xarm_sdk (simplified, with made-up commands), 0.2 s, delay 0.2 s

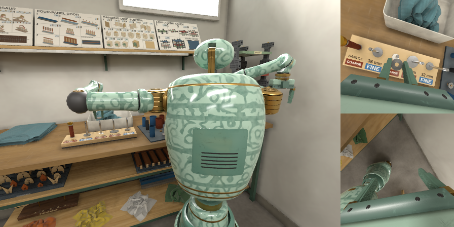R 318 -419 267, 0 0 -100, 0 -100 0, 110. L 341 658 160, 38 20 -90, 47 -88 0, 30. Base. Camera -638 124 445, 96 7 -26, 7 -100 -1
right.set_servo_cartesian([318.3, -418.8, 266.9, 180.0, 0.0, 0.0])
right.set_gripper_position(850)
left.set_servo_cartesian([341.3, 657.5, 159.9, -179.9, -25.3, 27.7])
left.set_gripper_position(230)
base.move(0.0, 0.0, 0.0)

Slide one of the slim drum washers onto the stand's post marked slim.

right.set_servo_cartesian([318.6, -418.6, 266.8, 180.0, 0.0, 0.0])
left.set_servo_cartesian([361.4, 667.3, 146.2, -179.9, -25.3, 27.7])
left.set_gripper_position(135)
base.move(-0.1, -0.2, 0.0)
